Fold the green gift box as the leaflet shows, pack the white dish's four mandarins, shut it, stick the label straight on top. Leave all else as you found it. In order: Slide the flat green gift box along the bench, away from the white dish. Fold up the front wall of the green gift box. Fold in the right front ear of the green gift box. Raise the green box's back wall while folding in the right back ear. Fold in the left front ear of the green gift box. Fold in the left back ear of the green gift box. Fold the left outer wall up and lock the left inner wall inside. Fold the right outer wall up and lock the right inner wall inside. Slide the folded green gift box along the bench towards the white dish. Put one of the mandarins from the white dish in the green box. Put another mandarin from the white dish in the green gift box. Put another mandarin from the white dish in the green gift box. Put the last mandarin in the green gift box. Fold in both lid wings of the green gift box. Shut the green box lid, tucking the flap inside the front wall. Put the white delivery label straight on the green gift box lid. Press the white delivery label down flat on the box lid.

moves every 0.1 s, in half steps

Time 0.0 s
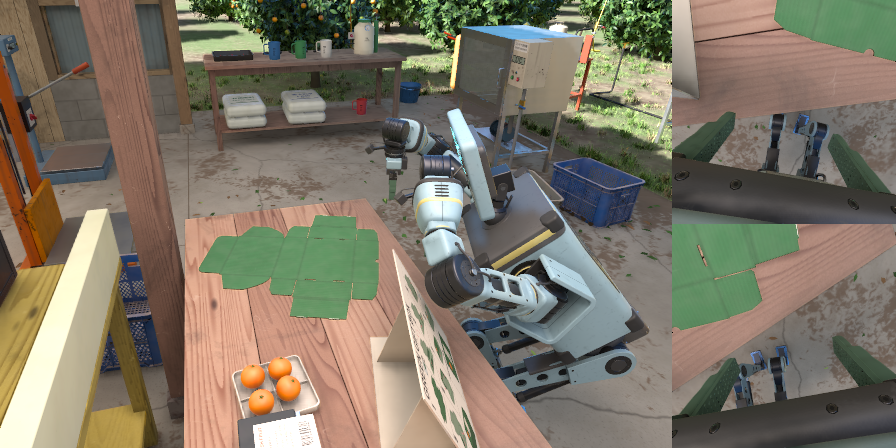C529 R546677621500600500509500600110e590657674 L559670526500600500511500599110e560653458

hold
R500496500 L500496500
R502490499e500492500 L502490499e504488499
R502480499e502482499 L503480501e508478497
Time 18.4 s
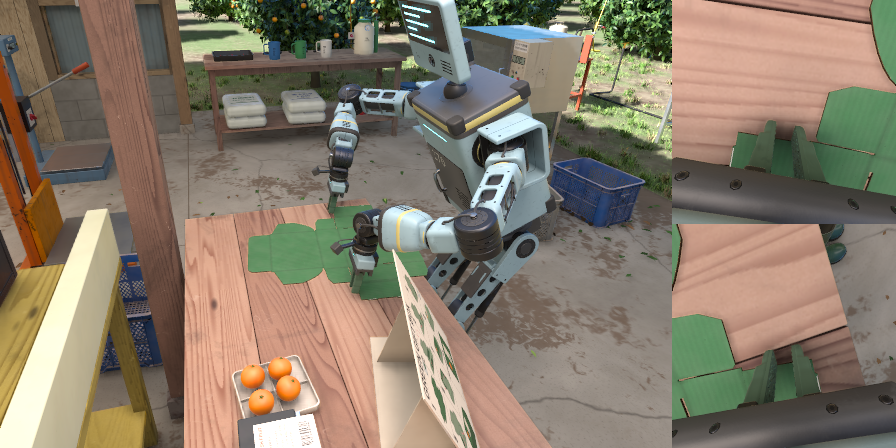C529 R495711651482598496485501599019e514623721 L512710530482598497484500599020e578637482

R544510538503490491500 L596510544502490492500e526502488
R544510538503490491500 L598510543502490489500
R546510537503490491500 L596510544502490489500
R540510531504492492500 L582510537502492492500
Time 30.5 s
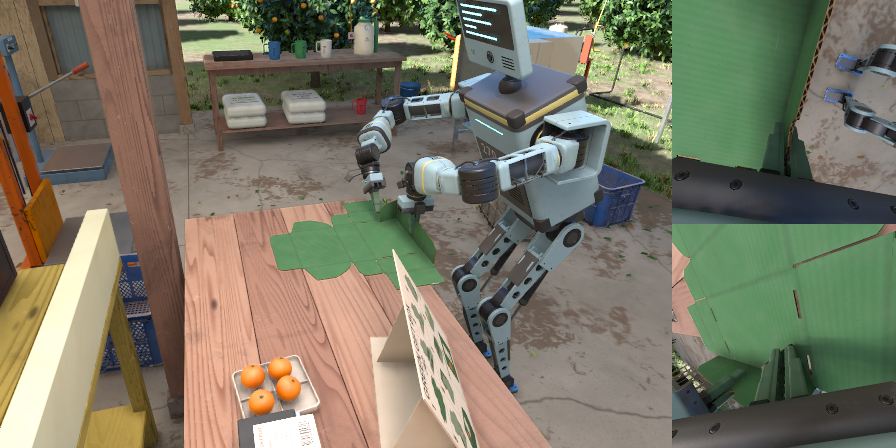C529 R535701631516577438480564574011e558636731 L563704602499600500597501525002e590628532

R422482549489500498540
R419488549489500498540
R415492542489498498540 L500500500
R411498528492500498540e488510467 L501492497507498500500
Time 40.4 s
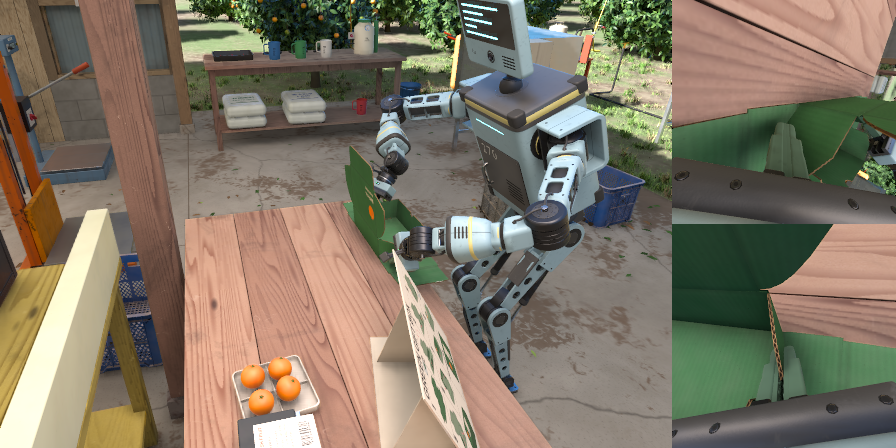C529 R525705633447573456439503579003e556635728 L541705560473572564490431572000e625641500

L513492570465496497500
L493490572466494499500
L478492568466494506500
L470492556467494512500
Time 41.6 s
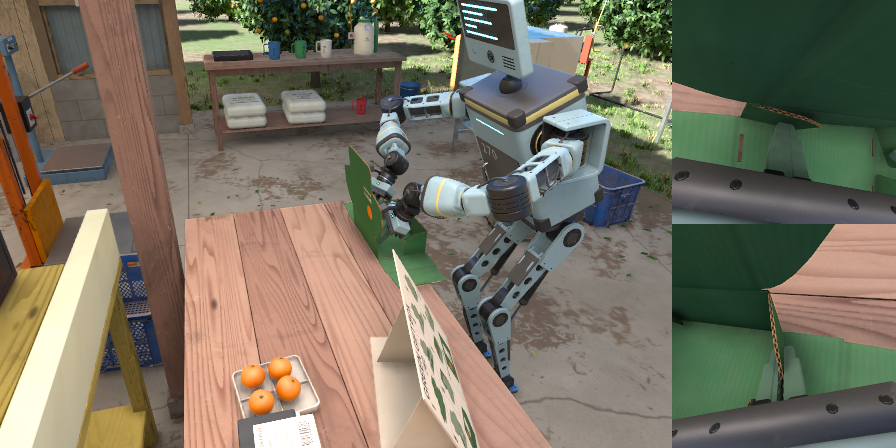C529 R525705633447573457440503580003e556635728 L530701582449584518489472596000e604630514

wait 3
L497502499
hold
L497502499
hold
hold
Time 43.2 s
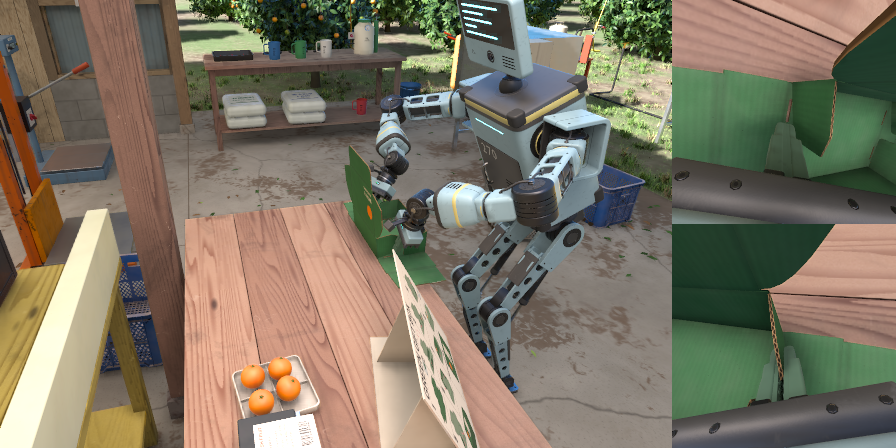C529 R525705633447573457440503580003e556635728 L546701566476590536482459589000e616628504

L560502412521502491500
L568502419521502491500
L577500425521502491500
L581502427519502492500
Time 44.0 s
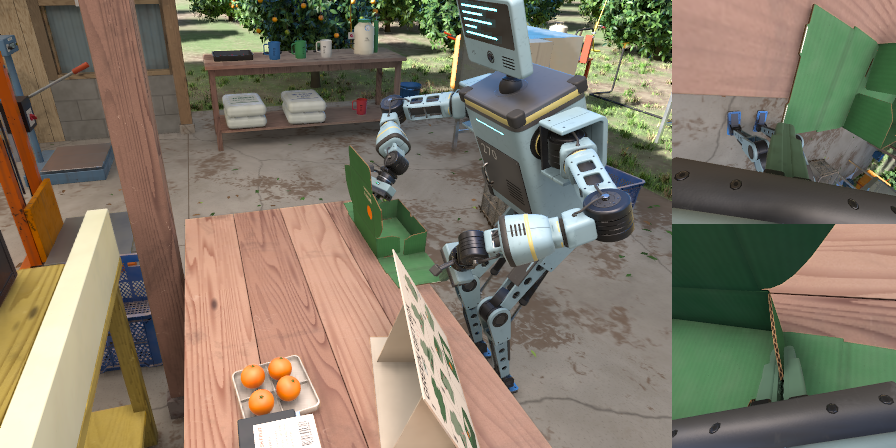C529 R525705633447573457440503580003e556635728 L575705533484582555479443579000e653629490

L511560488
L494552523
L487530542
L484484537
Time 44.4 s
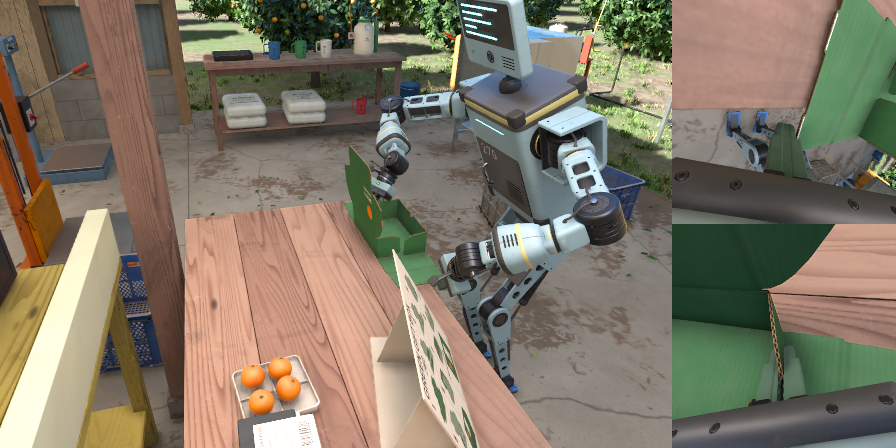C529 R525705633447573457440503580003e556635728 L574714538485582556479442579000e649632491

L481444525498500501500
L458426523497500507500
L431430526493500512500
L414440526491500518500
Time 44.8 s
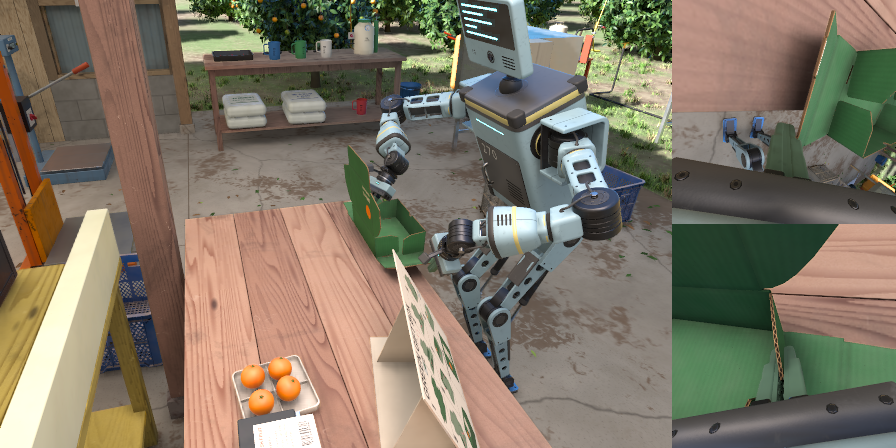C529 R524705634446573458441502580003e556635728 L564700542480583553482444581000e646629491

L407446523488500522516e449482510
L410446526485500524500
L417442534482498527540
L433444559481496529500
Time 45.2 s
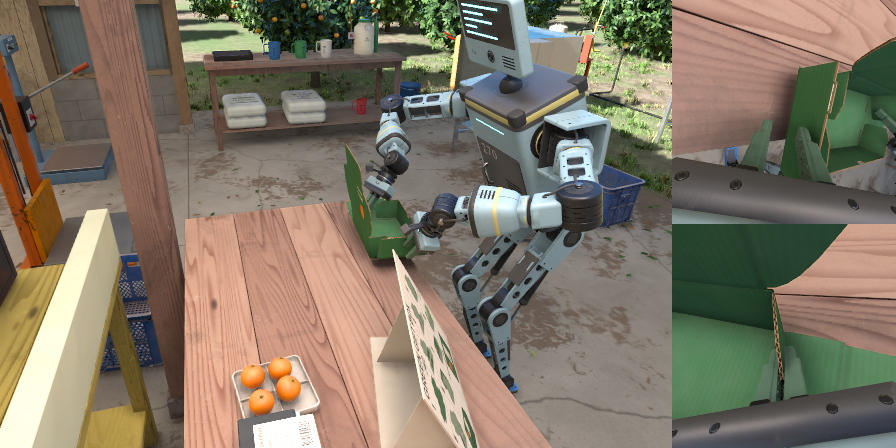C529 R524705634446574459441502581004e556635728 L548688549465583543491452587036e636625493

L453454577480494528535
L467472587480494520500
L471494586480494513523e429486530
L478522572476490504500e418496543
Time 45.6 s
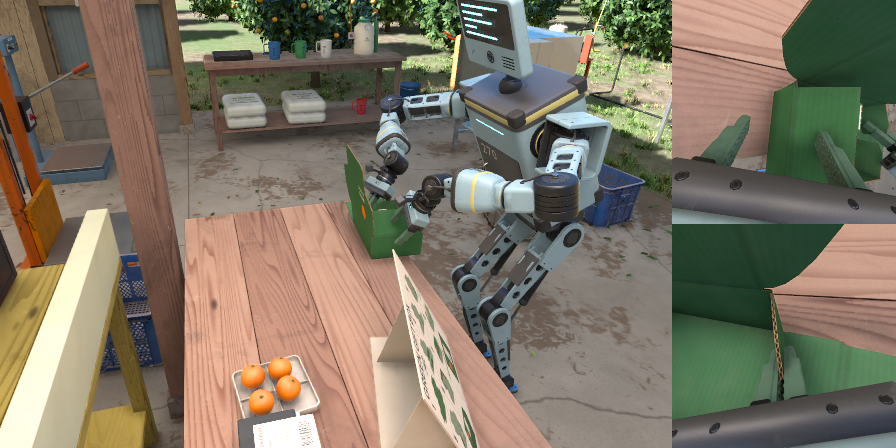C529 R524705634446573459441502581003e556635728 L541683567453584529493464593078e624621498

L485542553472486497500e418506550
L494556530470484494500
L499562513470484491483
L506564501469484489500
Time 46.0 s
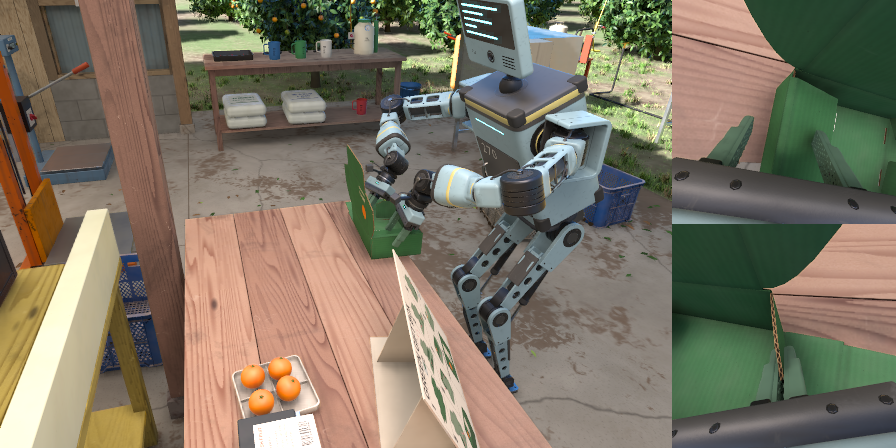C529 R524705634446573458441502581003e556635728 L541694574455589505481485597062e609624508

L507560493469484489475
L505556489477488491500
L503550491488494496500e481518522
L503532493
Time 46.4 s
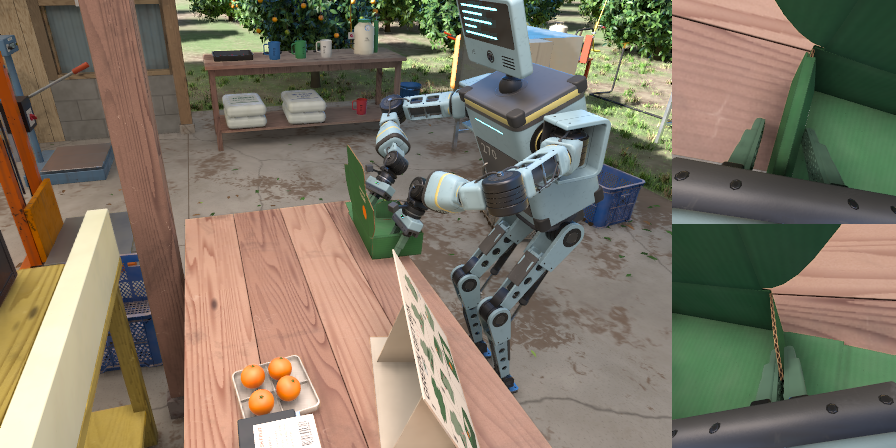C529 R524705634447573458440503580003e556635728 L542705573459590489474500597045e601628516

hold
hold
L501502497499500498460
L499502498499500498460
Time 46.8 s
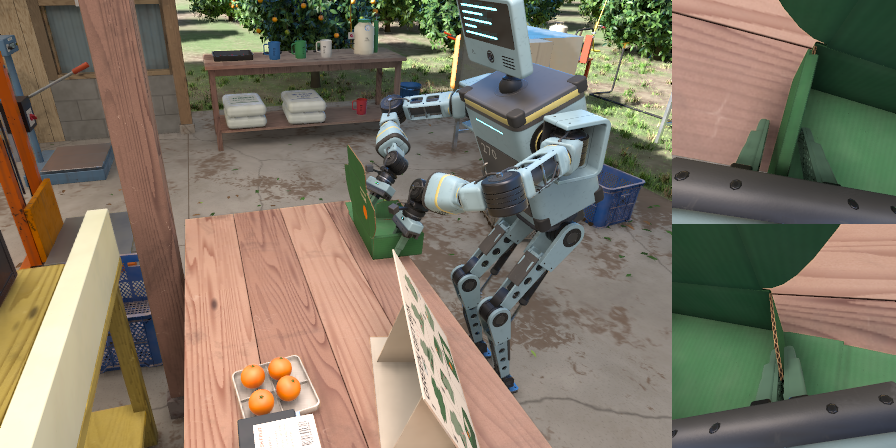C529 R524705633447573458440503580003e556635728 L542706573459591489474500597028e601629516

L499500498500500500465
L498500497500500500500
hold
hold
hold
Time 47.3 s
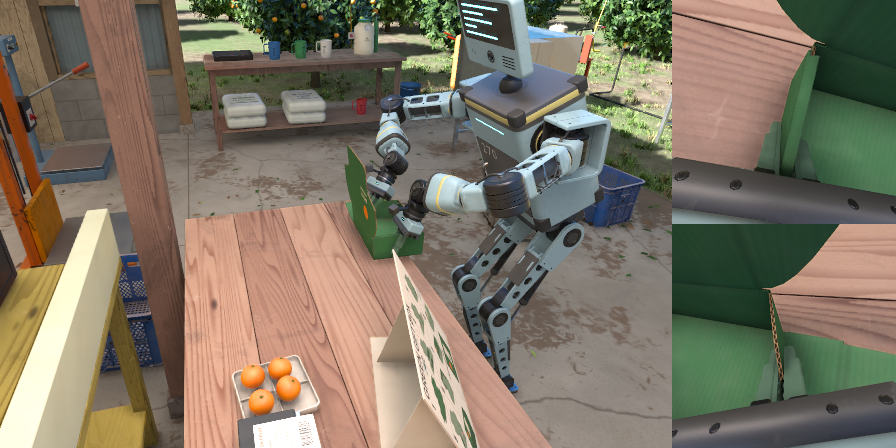C529 R524705633447573458440503580003e556635728 L542706573459591491476499597009e602629515

hold
L497500499
L504500502
L512498504
L516498506
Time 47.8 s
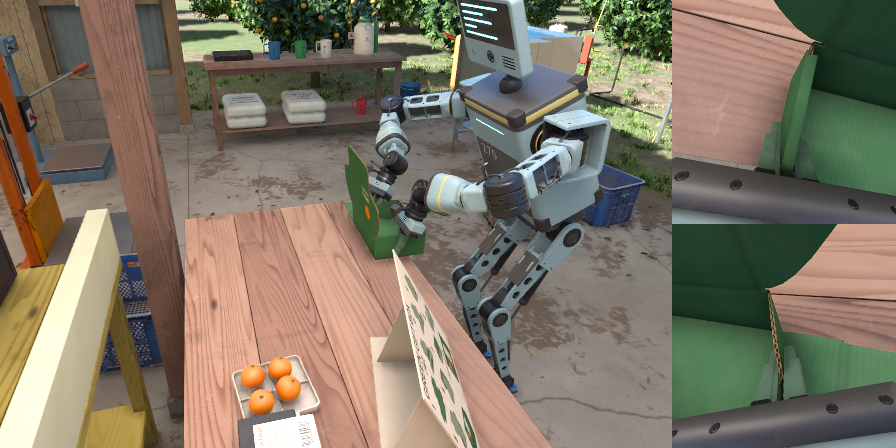C529 R524705633447573457439503579003e556635728 L544706573458590490475499597008e602629515

L516500506
hold
hold
hold
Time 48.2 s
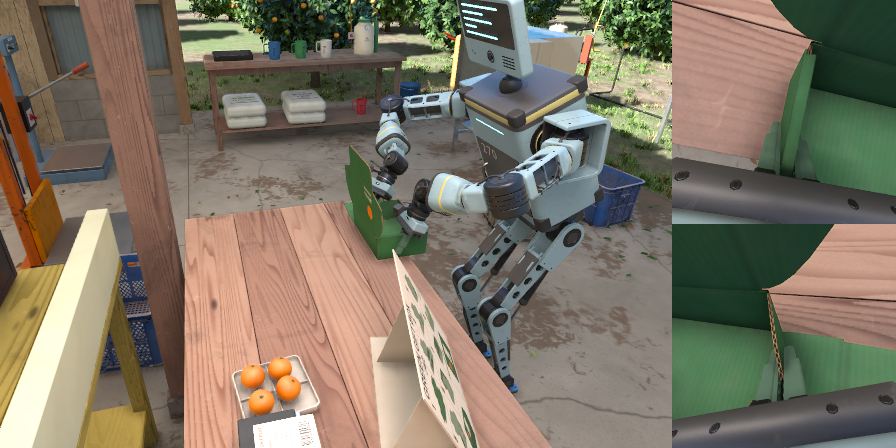C529 R525705633447573457439503579003e556635728 L545706573458590489474499597008e603629515

R489514505505502504507 L494502502499500498507
R482514502 L487506499
R482512502 L486512497
R487512502 L492518498
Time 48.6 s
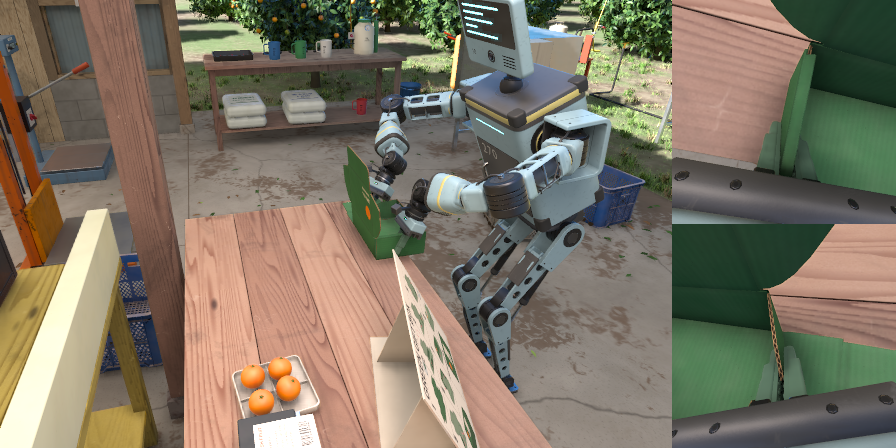C529 R523705633448574457439503579003e556635728 L544706573459590490474500597009e602629515

L494524499
L494530499
L496534498
L496538498
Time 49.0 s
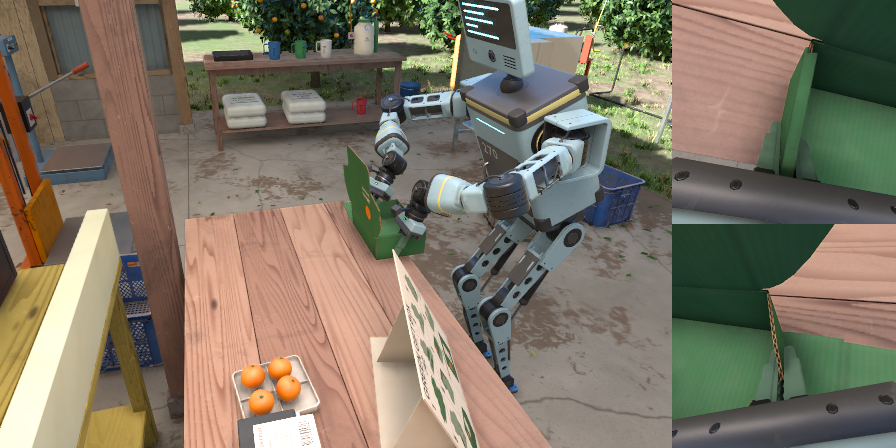C529 R523705633448573457439503579003e556635728 L544707573459591490474499597009e602630516

L496538498499500498507
hold
hold
R489512502506502506500
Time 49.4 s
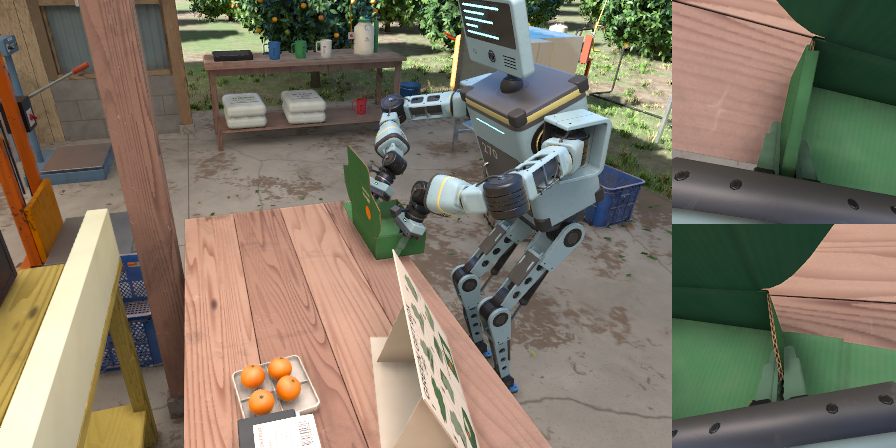C529 R523705633448573457439503579003e556635728 L544707573460591490474500597009e602630516

hold
hold
hold
hold
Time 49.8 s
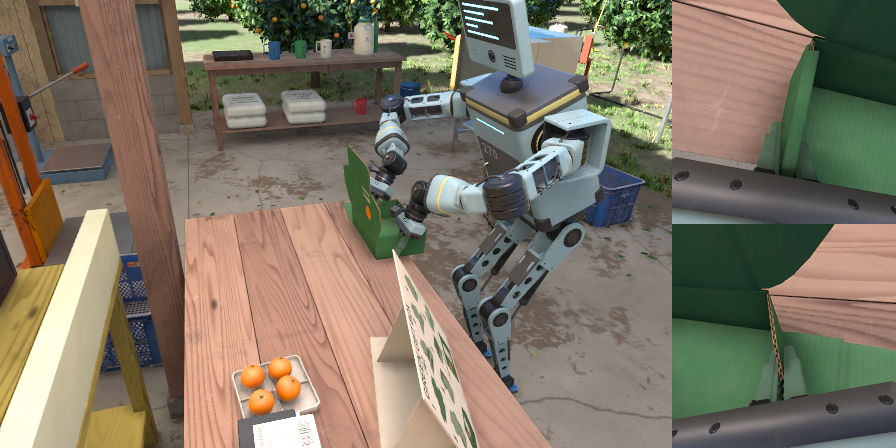C529 R523705633448573457439503579003e556635728 L544707573460591490474500597009e602630516

hold
hold
hold
hold
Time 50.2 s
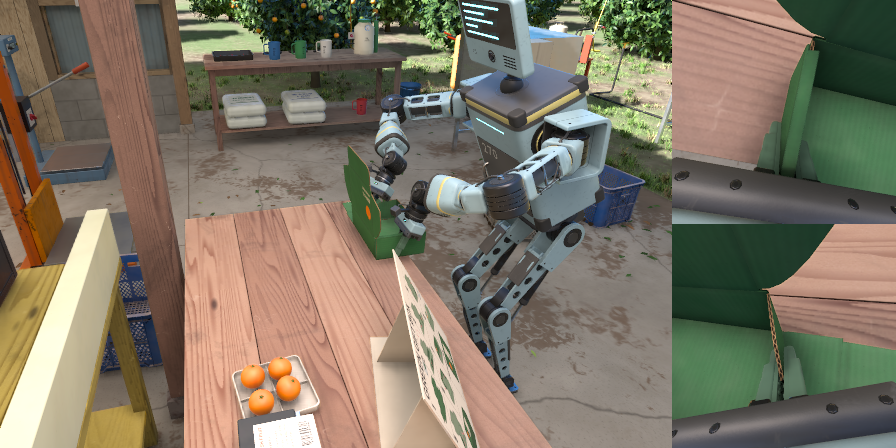C529 R523705633448574457439503579003e556635728 L544707573460591490474500597009e602630516

hold
hold
hold
hold
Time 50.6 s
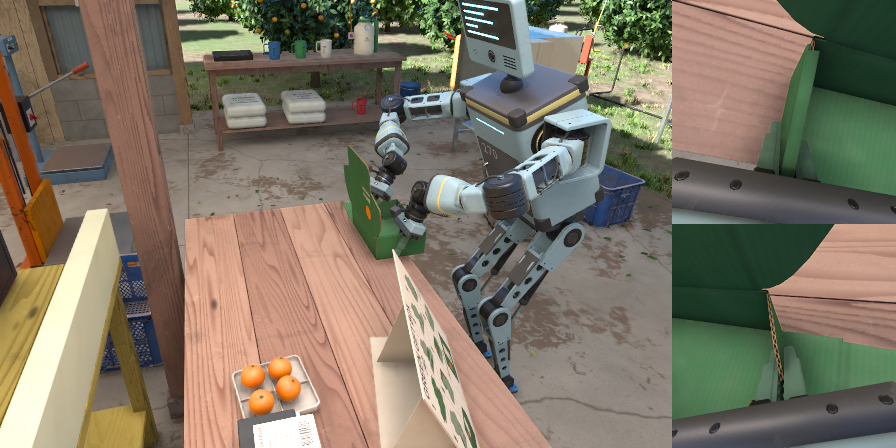C529 R523705633448574457439503579003e556635728 L544707573460591490474500597009e602630516

hold
hold
hold
hold
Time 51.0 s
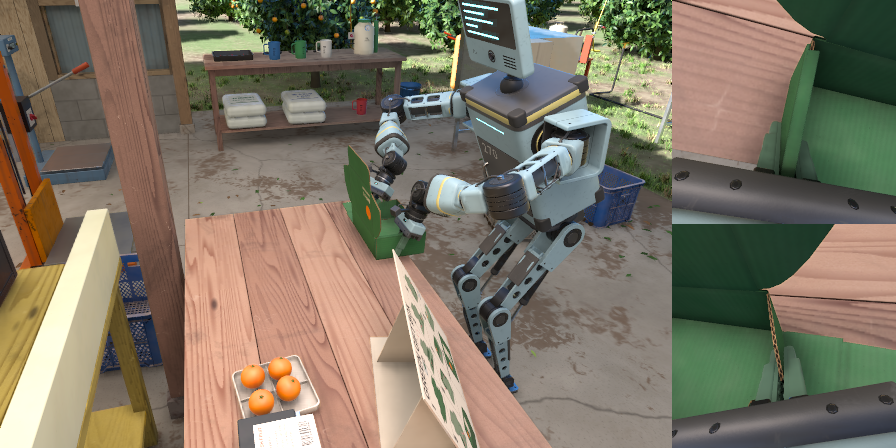C529 R523705633448574457439503579003e556635728 L544707573460591490474500597009e602630516

hold
hold
hold
L493536497
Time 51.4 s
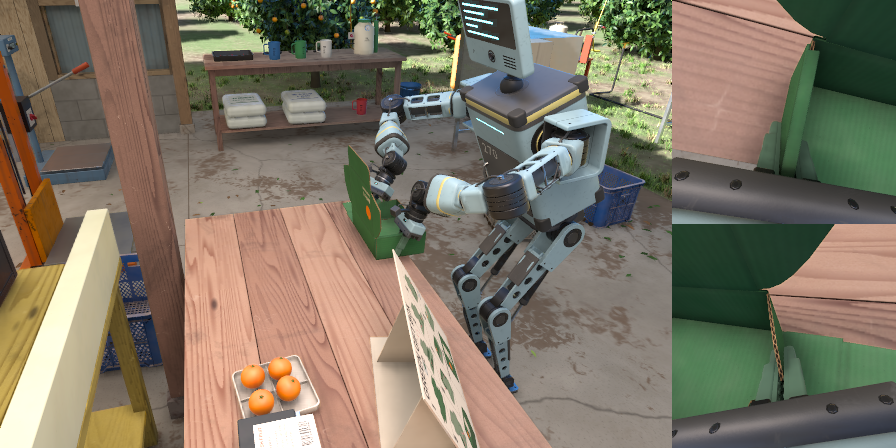C529 R523705633448574457439503579003e556635728 L544707573460591490474500597009e602630516

L493538497
L491542497e496516508
L491544497
L491544497
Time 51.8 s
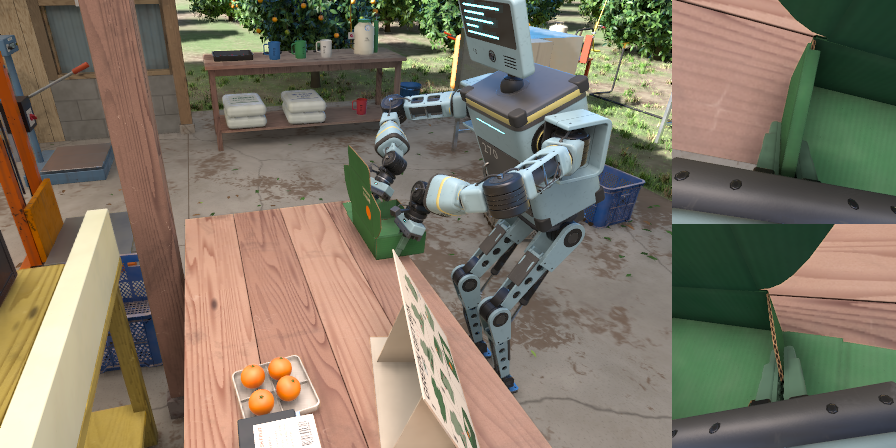C529 R523705633448574457439503579003e556635728 L544708573461591490474500597009e602630516

hold
L491544497
hold
L491544497498500504508
L491548497
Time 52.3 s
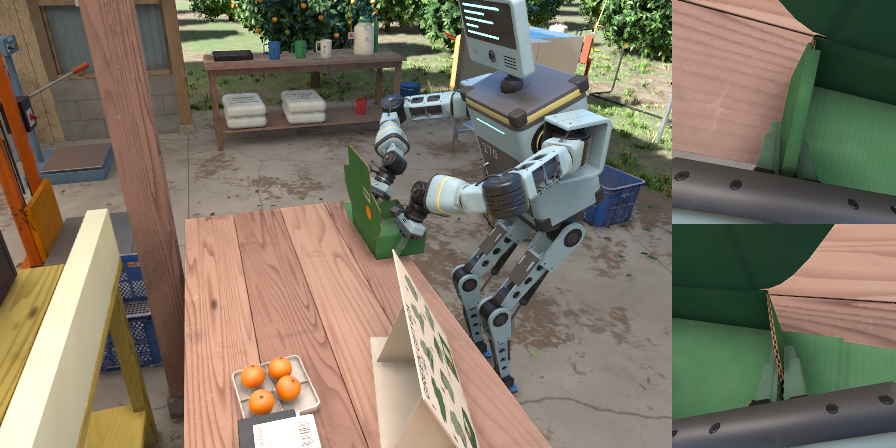C529 R523705633448574457439503579003e556635728 L544708573461591490474500597010e601630516

L489552495
hold
hold
hold
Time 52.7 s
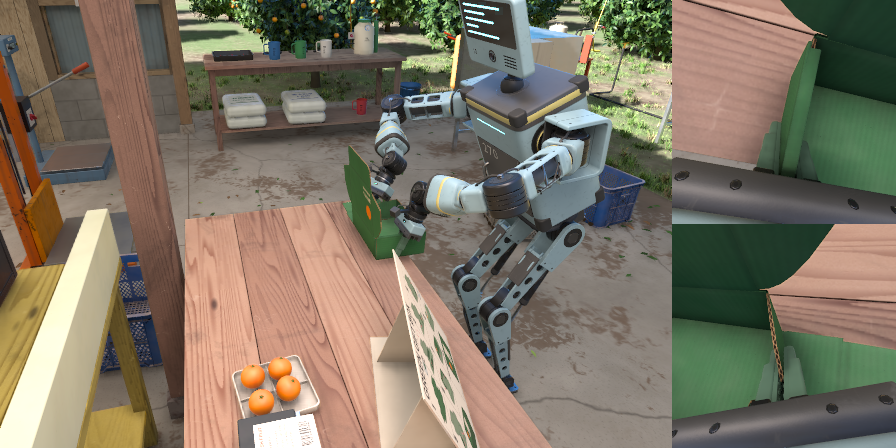C529 R523705633448574457439503579003e556635727 L544708573461592490474500597010e601630516

hold
hold
hold
hold
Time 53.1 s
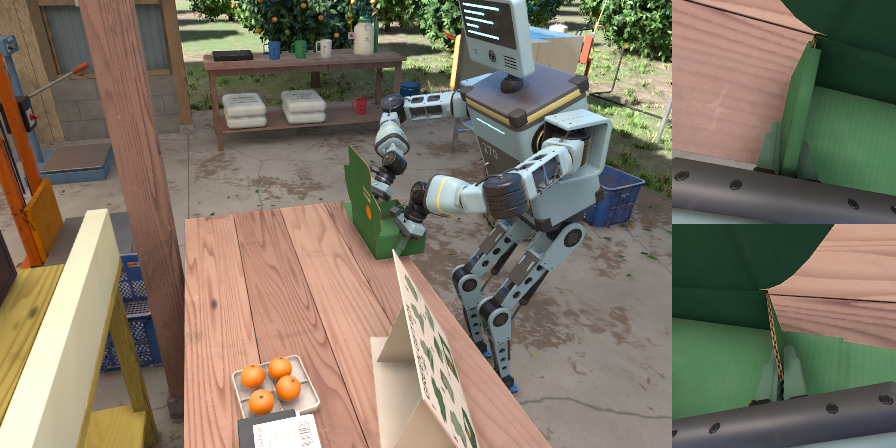C529 R523705633448574457439503579003e556635727 L544708573461592490474500597009e601630516

hold
hold
hold
hold
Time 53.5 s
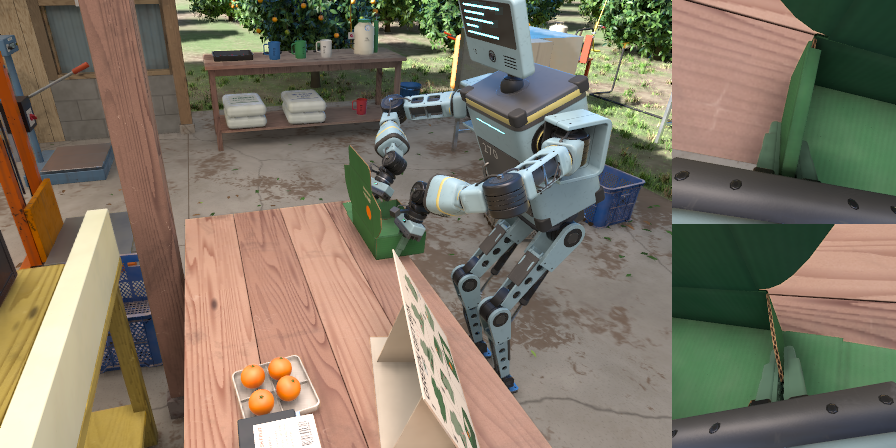C529 R523705633448574457439503579003e556635727 L544708573461592490474500597009e601630516

hold
hold
hold
L491526497
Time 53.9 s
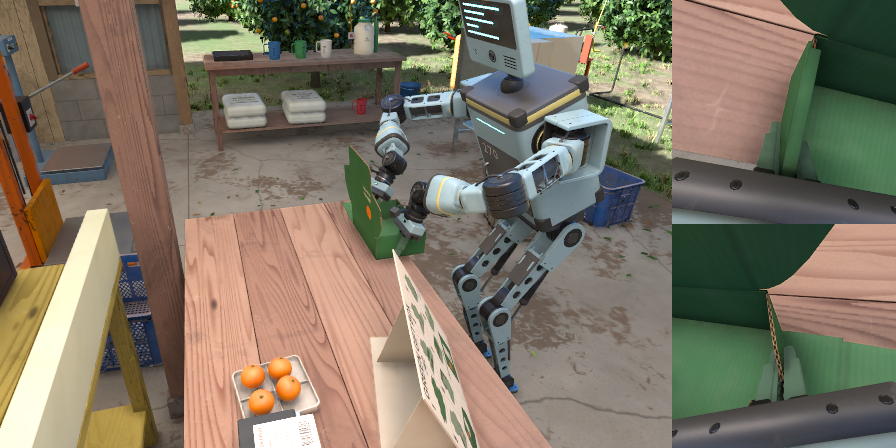C529 R523705633448574457439503579003e556635727 L544708573462592490474500597010e601630516

L492504496
L492500498
L492502498
hold
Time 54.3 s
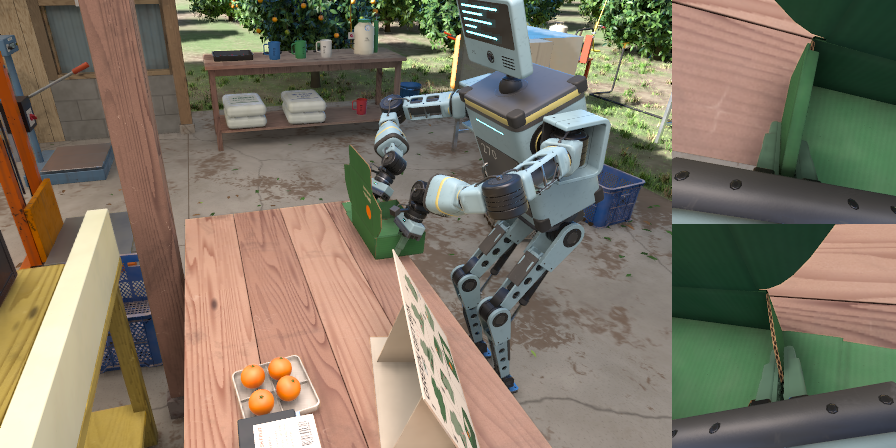C529 R523705633447573457439503579003e556635728 L544707573460591489474500597009e602630516

hold
R494500502505502504521 L497506499499500503490
R494490502505504504522 L497508499
R496488501507516496500
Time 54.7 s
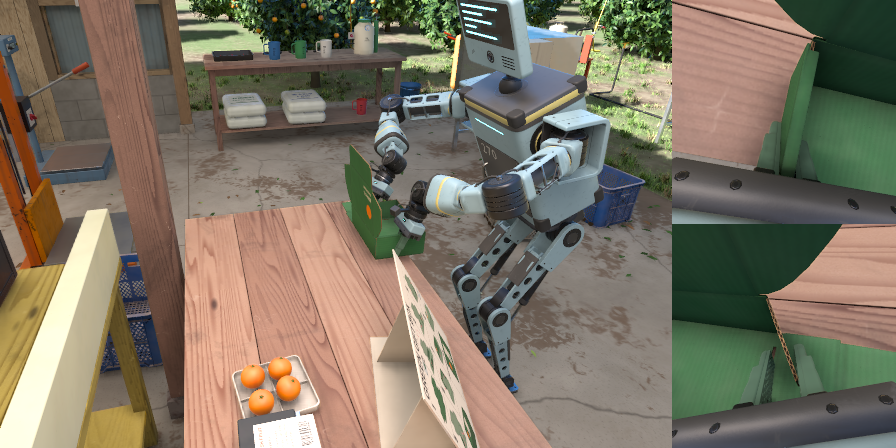C529 R522703633446574460441501581025e556634727 L544707573460591490474500597009e602630516

R499494498508528487500
R501498494511532483500e481490453
R504498492511532481503
R507498488512530478500
